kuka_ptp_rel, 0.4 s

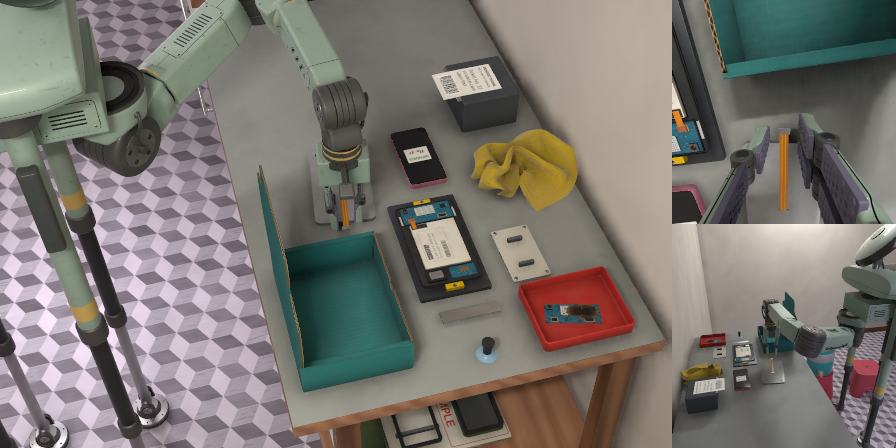R joints -40 105 79 124 72 90 14, 576 -159 53, 0 0 -100, -99 16 0, 28. Torso joints 619. Base. Camera 329 -1313 1303, 13 67 -73, 97 -24 -5

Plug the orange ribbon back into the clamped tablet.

PTP_REL {A1 0.15, A2 -1.44, A3 2.97, A4 1.09, A5 2.88, A6 -1.80, A7 -0.48}
GRIP(22.0)
